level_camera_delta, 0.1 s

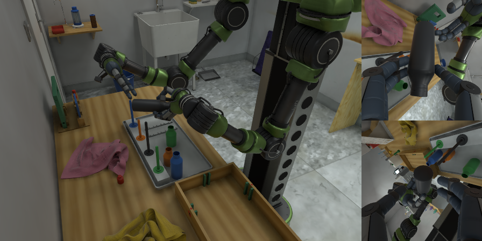R -198 479 864, 57 56 -60, 5 71 70, 56, tips 0 -37 145, 12 36 147, -12 36 147. L -82 514 817, -67 50 54, 5 -71 71, 40, tips 0 29 145, 12 -29 147, -12 -28 146. Base. Camera 786, 0 58 81, 100 0 0

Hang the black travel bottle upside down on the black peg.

R501501498500500500501t500500500i500500500m500500500 L500500500500500500485t500491498i500507498m500508498 B500500500
